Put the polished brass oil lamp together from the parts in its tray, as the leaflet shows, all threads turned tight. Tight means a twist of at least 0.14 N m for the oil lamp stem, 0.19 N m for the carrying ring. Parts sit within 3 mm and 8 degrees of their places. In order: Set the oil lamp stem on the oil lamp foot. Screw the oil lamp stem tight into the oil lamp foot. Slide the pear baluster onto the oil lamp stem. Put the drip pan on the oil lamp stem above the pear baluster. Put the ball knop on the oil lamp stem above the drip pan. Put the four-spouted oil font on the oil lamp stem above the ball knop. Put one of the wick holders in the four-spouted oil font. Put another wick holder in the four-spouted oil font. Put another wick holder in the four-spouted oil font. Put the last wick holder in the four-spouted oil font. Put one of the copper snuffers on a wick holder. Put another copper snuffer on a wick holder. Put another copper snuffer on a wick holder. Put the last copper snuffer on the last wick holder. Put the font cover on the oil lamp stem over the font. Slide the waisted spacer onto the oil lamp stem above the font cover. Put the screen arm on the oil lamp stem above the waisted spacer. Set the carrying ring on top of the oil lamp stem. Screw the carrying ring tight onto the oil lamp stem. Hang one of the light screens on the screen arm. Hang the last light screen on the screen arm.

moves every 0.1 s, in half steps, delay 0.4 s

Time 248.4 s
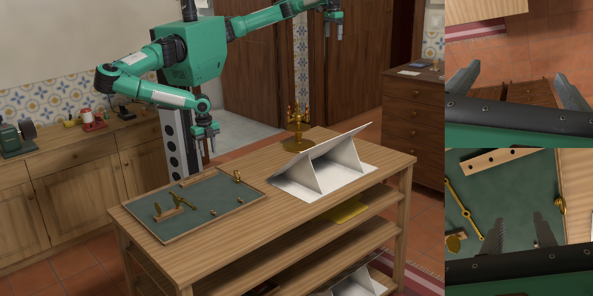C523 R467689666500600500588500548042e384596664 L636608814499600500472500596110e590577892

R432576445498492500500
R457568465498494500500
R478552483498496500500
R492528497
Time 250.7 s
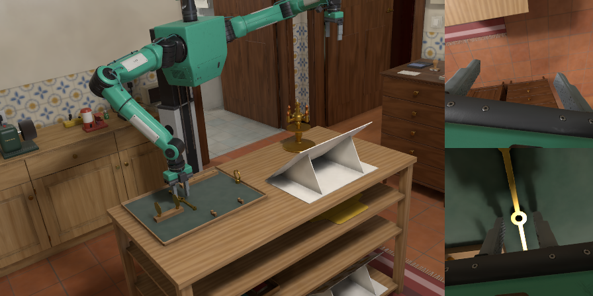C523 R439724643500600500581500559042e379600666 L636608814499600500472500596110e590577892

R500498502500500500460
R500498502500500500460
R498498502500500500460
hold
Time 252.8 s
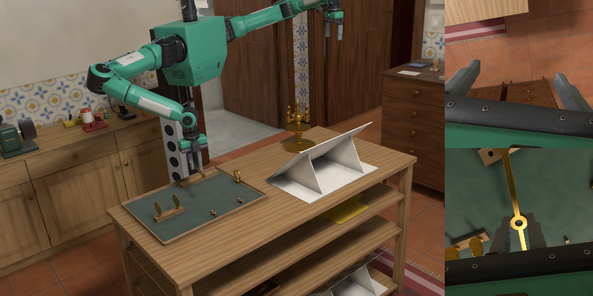C523 R459695658500600499594500534023e376597668 L636608814499600500472500596110e590577892

R601454579500536500500
R601458579502538500500
R602460581502538500500e632494478
R602460581500536498500e636492488
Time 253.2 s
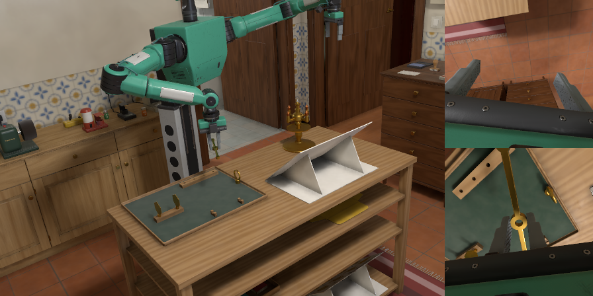C523 R480683674499600500599501510023e391597661 L636608814499600500472500596110e590577892

R602462581500536498500e639488498
R602464581500538498500
R604466581500538500500
R604468581502536500500
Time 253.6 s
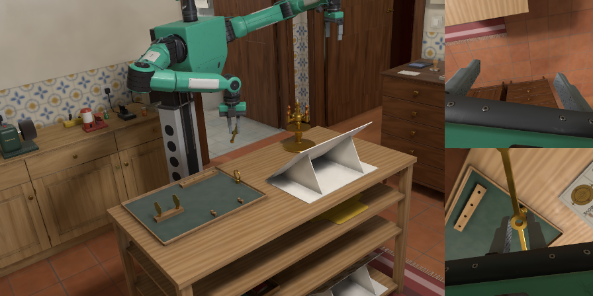C523 R502675691499600500598501483023e417596654 L636608814499600500472500596110e590577892

R604470581502534498500
R601470579500534498500e625492544
R604472581500534498500e625490556
R604474581500532498500e617494563
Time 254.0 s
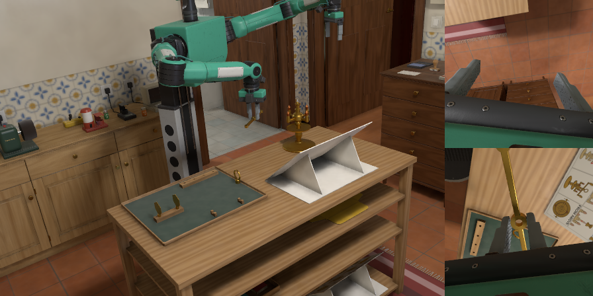C523 R525668708499600500590501457023e446594656 L636609815499600500472500596110e590577892

R604478581500530498500e615496573
R603480579500528498500
R599486576500526498500
R592492570500522498500
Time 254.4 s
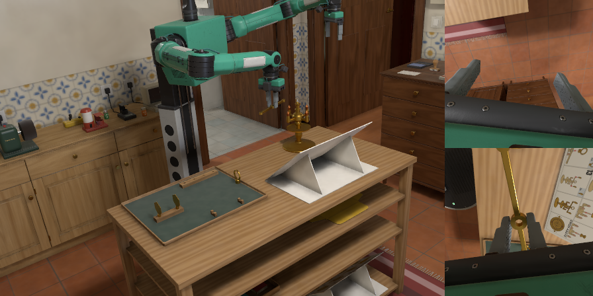C523 R548662725499600500576501435023e473593665 L636609815499600500472500596110e590576893

R568500553502516498500
R545504534502512498500
R520504513
hold
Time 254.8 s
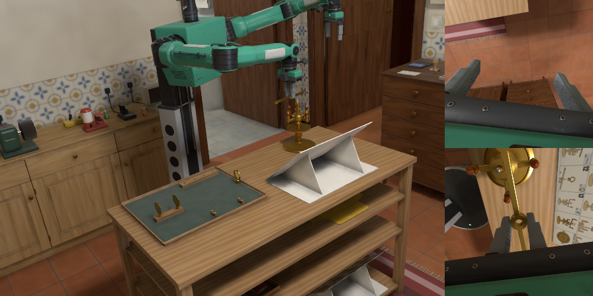C523 R570659742499600500561500421023e496592682 L636609815499600500472500596110e590577892

hold
hold
R498498500
hold
